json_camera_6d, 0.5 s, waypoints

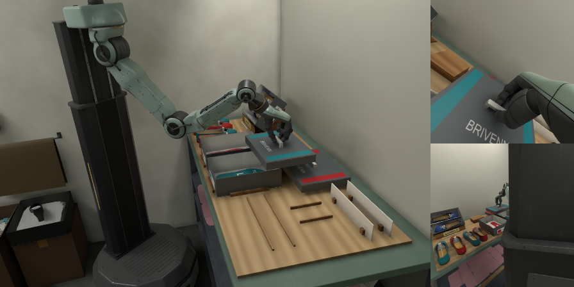R 261 -21 1414, 11 90 42, 98 -18 13, 9, tips 20 42 149, 31 69 150, 9 70 150, -13 51 68. Base. Camera 767, -7 -91 -41
{"arm": {"position": [0.261, -0.021, 1.414], "rotation": [-0.190, -0.397, 0.898, 0.975, -0.183, 0.125], "gripper": 0.009, "thumb": [0.020, 0.042, 0.149], "index": [0.031, 0.069, 0.150], "middle": [0.009, 0.070, 0.150], "ring": [-0.013, 0.051, 0.068]}, "base": [0.000, 0.000, 0.000]}

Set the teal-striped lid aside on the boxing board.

{"arm": {"position": [0.210, 0.059, 1.247], "rotation": [-0.188, -0.395, 0.899, 0.976, -0.179, 0.126], "gripper": 0.000, "thumb": [0.022, 0.062, 0.142], "index": [0.029, 0.059, 0.146], "middle": [0.008, 0.062, 0.146], "ring": [-0.013, 0.051, 0.068]}, "base": [0.000, 0.000, 0.001]}
